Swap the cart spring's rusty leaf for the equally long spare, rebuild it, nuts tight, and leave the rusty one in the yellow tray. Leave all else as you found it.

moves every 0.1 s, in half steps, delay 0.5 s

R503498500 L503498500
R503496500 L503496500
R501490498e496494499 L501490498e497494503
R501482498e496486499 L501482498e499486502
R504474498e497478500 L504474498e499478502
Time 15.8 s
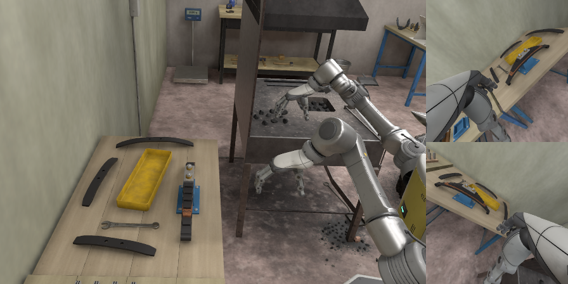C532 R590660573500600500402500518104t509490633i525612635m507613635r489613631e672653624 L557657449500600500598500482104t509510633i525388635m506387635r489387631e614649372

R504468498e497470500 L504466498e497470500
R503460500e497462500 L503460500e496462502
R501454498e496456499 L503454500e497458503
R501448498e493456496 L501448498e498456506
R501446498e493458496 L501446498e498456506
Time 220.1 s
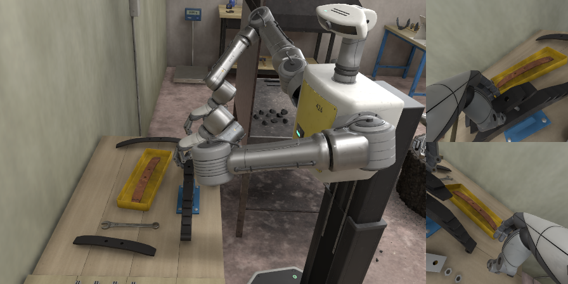C532 R493694585500600500400500498050t513517634i525584635m507584635r489584631e558579631 L486689521501600500600499503031t514475634i526428635m506428635r489454560e507625433

L504494498t493457482
Lt493457482
R503498497 L504494495t493457482
R502498494 Lt493457482
Lt493457482
Lt493457482
Lt493457482
Lt493457482
L504496498t493457482
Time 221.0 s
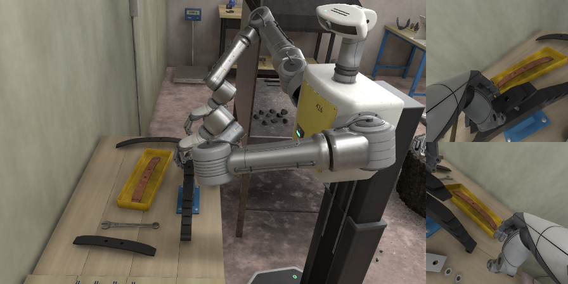C532 R493694585500600500400500498050t513518634i525584635m507584635r489584631e557579631 L486689521501600500600499503031t514475634i526428635m506428635r489454560e507626432

L504504498t493457482
L503510500500502500500t493457482
L501510498t493457482
L501506498t493457482
Lt493457482
Lt493457482
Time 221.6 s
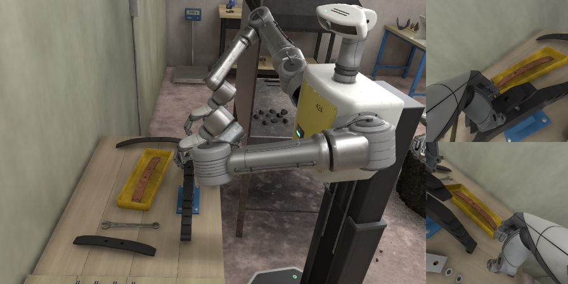C532 R493694584500600500400500498050t513518634i525584635m507584635r489584631e557580631 L486689520501600500600499503031t514475634i526428635m506428635r489454560e507626432

Lt493457482
Lt493457482m500521490
Lt493457482
Lt493457482
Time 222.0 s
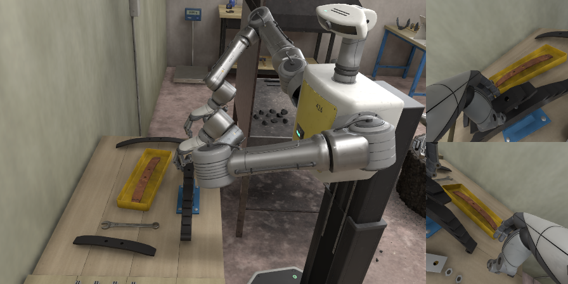C532 R493694584500600500400500498050t513517634i525584635m507584635r489584631e557580631 L486693521501600500600499502031t514475634i526428635m506428635r489454560e508628432

Lt493457482m498520491
Lt494457482i497520493
Lt493457482
Lt494457482
Lt494457482
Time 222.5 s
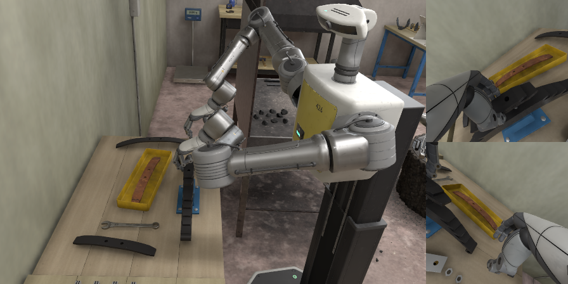C532 R493694584500600500400500498050t513518634i525584635m507584635r489584631e557580631 L486693521501600500600499502031t514475634i526429635m509428635r489454560e508628432

Lt494457482
L501500498t494457482
L501506498t494457482
L503512497t494457482
L503512497t494457482
Lt494457482
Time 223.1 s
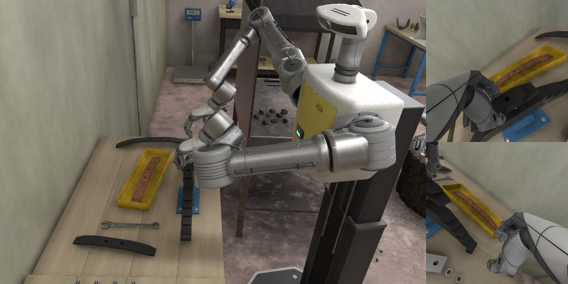C532 R493694584500600500400500498050t513518634i525584635m507584635r489584631e557580631 L486693521501600500600499502031t514475634i526429635m509428635r489454560e508628432

L503496500t494457482
Lt495457482
Lt495457482
Lt495457482
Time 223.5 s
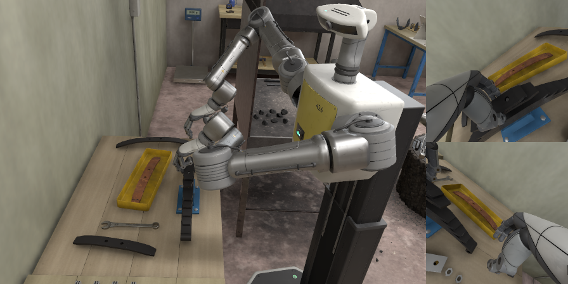C532 R493694584500600500400500498050t513517634i525584635m507584635r489584631e557580631 L486696520501600500600499502031t514475634i526429635m509428635r489454560e508629432

L501498498t495457482e499496504
L501504498t495457482e500500506
L504510498t495457482e502506504
L503516497t495457482e503508503
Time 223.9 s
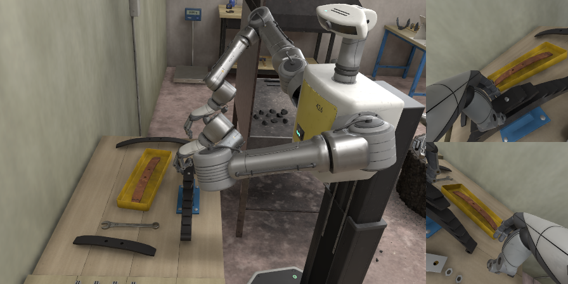C532 R493694584500600500400500498050t513518634i525584635m507584635r489584631e557580631 L486696521501600500600499502031t514475634i526429635m509428635r489454560e508630433

L501516498t495457482i497520493e503508503
L503514500t495457482e503510505
L503508500t496457482m497520490e503508503
Lt496457482e502502501
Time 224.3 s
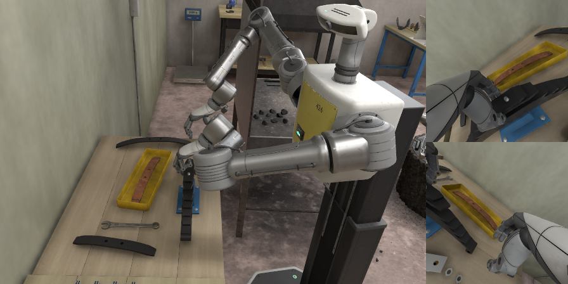C532 R493694584500600500400500498050t513518634i525584635m507584635r489584631e557580631 L486698521501600500600499502031t514475634i526429635m509428635r489454560e508630433

Lt496457482
R504498498 Lt496457482m497521490
Lt496457482
L503498497t497473492i498512497m498513495
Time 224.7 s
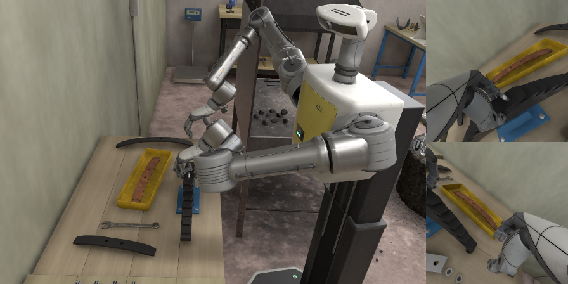C532 R493694584500600500400500498050t513517634i525584635m507584635r489584631e557580631 L486702521501600500600499502031t514475634i527429635m509428635r489454560e509632433

Lt499495499i500502499m500502499
Lt500501500i500499500m501500500
Lm501499500
Li500499500
Lt500500499i500499500m500499500
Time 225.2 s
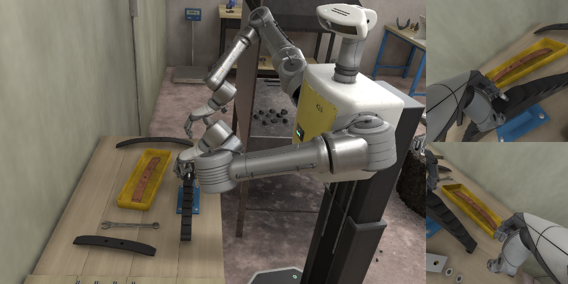C532 R493694584500600500400500498050t513517634i525584635m507584635r489584631e557579631 L486703521501600500600499502031t514475634i527429635m508428635r489454560e509633433

Lt500503500i500496500m500496500
Lt499505500i499493500m499492500r500502504
Lt499506500i499490500m498490500r500501506
Lt499503500i499493500m498493500r500501507
Lm499497500r500501506
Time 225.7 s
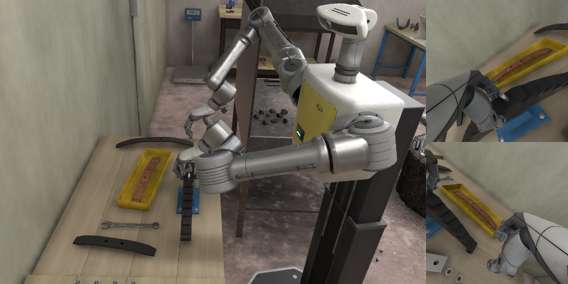C532 R493694584500600500400500498050t513518634i525584635m507584635r489584631e557579631 L486703520501600500600499502036t514478634i527427635m509426635r489454560e509633433

Lt500499500r500501505
hold
L503498500
Lr500500502
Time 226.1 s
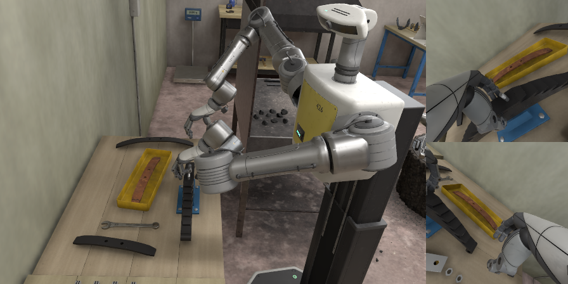C532 R493694584500600500400500498050t513518634i525584635m507584635r489584631e557579631 L486703520501600500600499502049t513483634i526418635m508417635r489455565e509633433

Lr500501503
L501496498
L501486498
R504498495 L503470497
R506502490500498500500 L504450495r500499499
R513508479500494500500 L503436487e488462489
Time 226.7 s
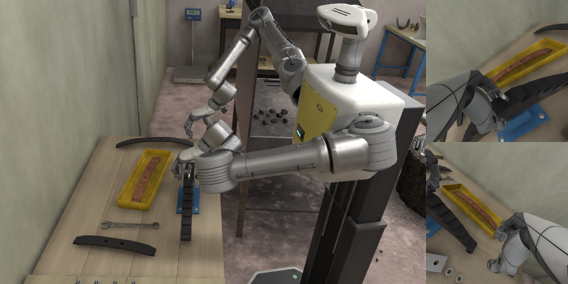C532 R493694584500600500400500498050t513518634i525584635m507584635r489584631e557579631 L486702521501600500600499502051t513483634i526416635m507416635r489456570e509633433

R520518462500490500500 L502436473e487458475
R528524447500486500500 L503446454e490466457
R533528438502484501500 L503464436e495476439
R535530435500482500500e454540492 L502478425
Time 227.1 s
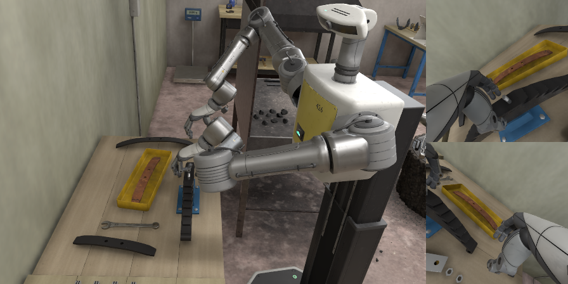C532 R493694584500600500400500498050t513518634i525584635m507584635r489584631e557580631 L486698520501600500600499502051t513483634i526416635m507416635r489457573e509632433

R533530438500484500500e472552502 L503486423
R530528447500486500500e486560507 L504490426
R531526450500486500500e493564508 L504492426
R529526448500484500500e502568510 L503490415
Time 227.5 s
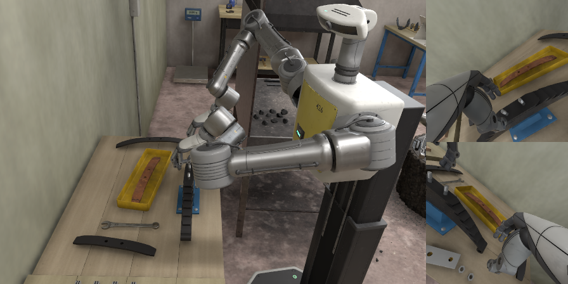C532 R497699576500600500401500489050t513518634i525584635m507584635r489584631e552582630 L486686514501600500600499502051t513483634i526416635m507416635r489456572e507624426

R526526449500484500500e505574507 L503488399
R521520460500488500500e506558505 L504488389500500500500
R515510473499494502500e503534505 L504490389
R509504487e500516503 L504488392
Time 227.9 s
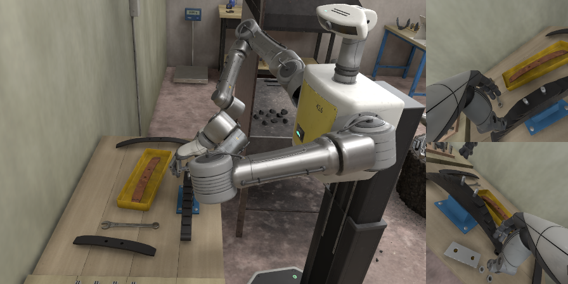C532 R504705563500600500402500478050t513518634i525584635m507584635r489584631e545592630 L486683497501600500600499502051t513483634i526416635m507416635r489456572e507621411

L504488392
L504488392e560476404
L504488389e566470409
L504488392e573466410
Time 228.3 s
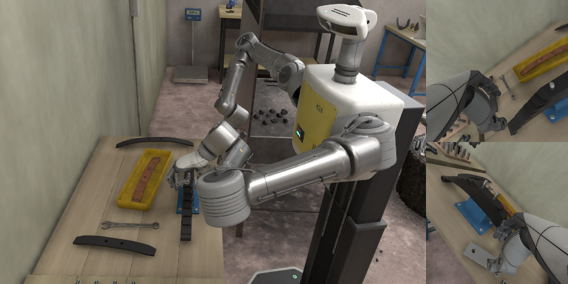C532 R509710554500600500405501468050t513518634i525584635m507584635r489584631e546607631 L487681476501600501600499502051t513483634i526416635m507416635r489456572e512618390

L504490392e577466418
L504490392
L503486394499500502500
L504488405
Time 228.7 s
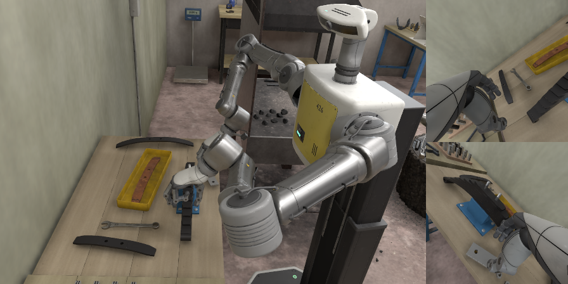C532 R509711553500600500405500468050t513518634i525584635m507584635r489584631e546609631 L487679453501600500600499502051t513483634i526416635m507416635r489456572e524614368

R503498500 L504492416
L503494442e545474476
L502494464e526478486
L500496484e510490495
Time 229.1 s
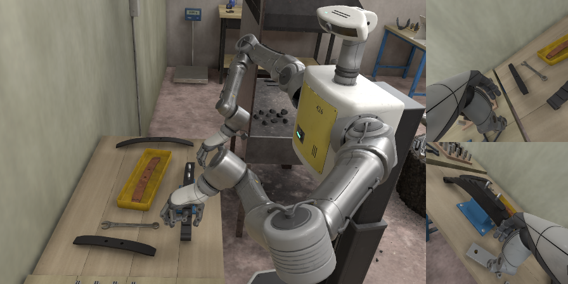C532 R509711553500600500405500468050t513518634i525584635m507584635r489584631e546609631 L488677429501600500600499502051t513483634i526416635m507416635r489456572e541607349

Le501500498
hold
L503498500
hold
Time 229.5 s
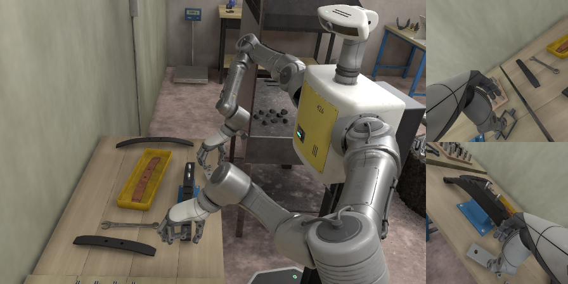C532 R509710553500600500405500468050t513518634i525584635m507584635r489584631e546608631 L488675414500600500600500502051t513483634i526416635m507416635r489456572e557601340

hold
L503500500
L502500501
L502500501
hold
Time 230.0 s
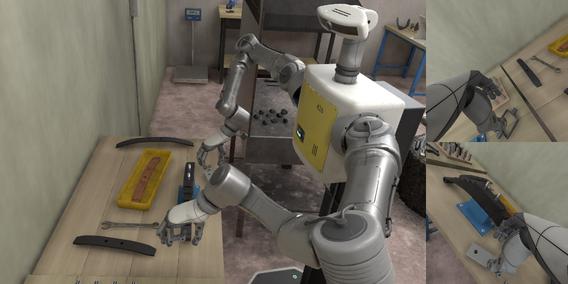C532 R509711553500600500405500468050t513518634i525584635m507584635r489584631e546608631 L488675413500600500600500502051t513483634i526416635m507416635r489456572e558600339

hold
R503506500e503512500
R503516500500498500500e511526502
R500530500e522546506
R502542501e534568503
R503550500e540574506 L503498500
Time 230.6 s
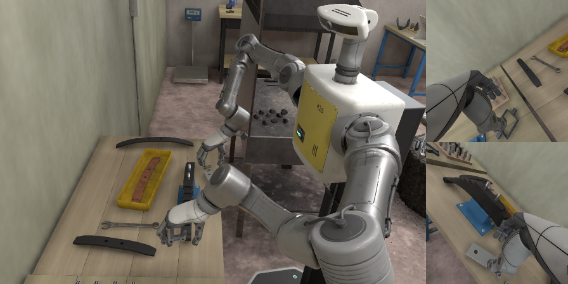C532 R509711553500600500405500468050t513518634i525584635m507584635r489584631e546608631 L488675413500600500600500502051t513483634i526416635m507416635r489456572e558600339

R503550500e544576501
R502546501e541566499
R503538503e536556495
R503526500e525540495
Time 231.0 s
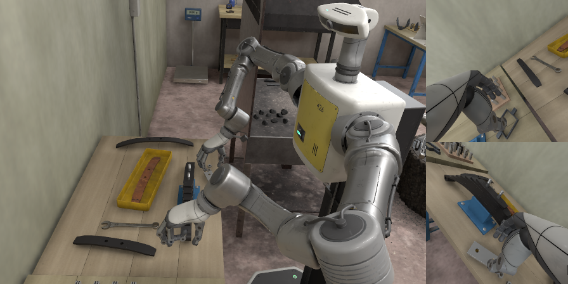C532 R509714553500600500406500467050t513518634i525584635m507584635r489584631e549614632 L488675413500600500600500502051t513483634i526416635m507416635r489456572e558600339

R501516498e514526496
R501506498
hold
hold
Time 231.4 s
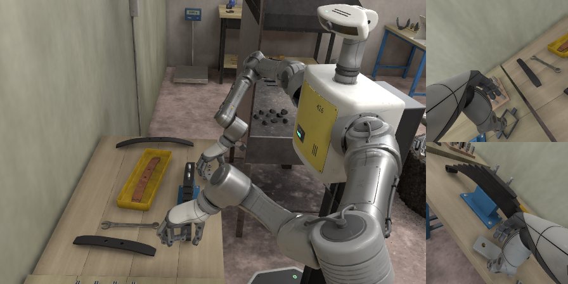C532 R509725553500600500405500467050t513518634i525584635m507584635r489584631e558629633 L488675413500600500600500502051t513483634i526416635m507416635r489456572e558600339

Rt500501500i500498500m500498500r500498500
Rt501505500i500495500m500495500r500495500
Rr500495500e508508499
Ri500495500m500495500r500495500
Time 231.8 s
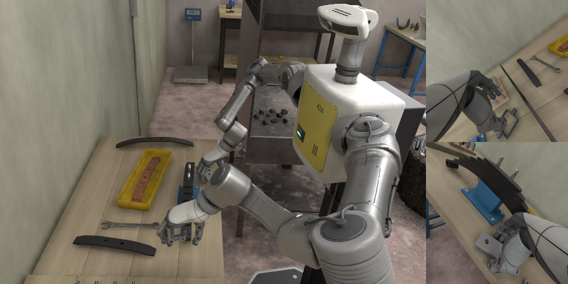C532 R509729553500600500406500467050t513518634i525584635m507584635r489584631e562634632 L488675413500600500600500502051t513483634i526416635m507416635r489456572e558600339

Rt501504500i500495500m500495500r500495500
Ri500495500m500495500r500495500
Rt500503500i500495500m500495500r500495500
Rt500499500i500501500m500498500r500495500
Rt501516497i499492498m500497499r500495500
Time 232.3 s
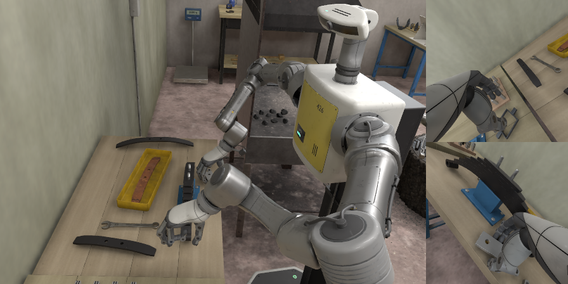C532 R509729553500600500405500467043t514521634i525580635m507580635r489581632e563635632 L488675413500600500600500502051t513483634i526416635m507416635r489456572e558600339

Rt503533490i498484495m500493497r500495499
Rt505544482i497476492m500489496r500493498
Rt505542483m499488496r500492497
Rt505542482i498474491m499486495
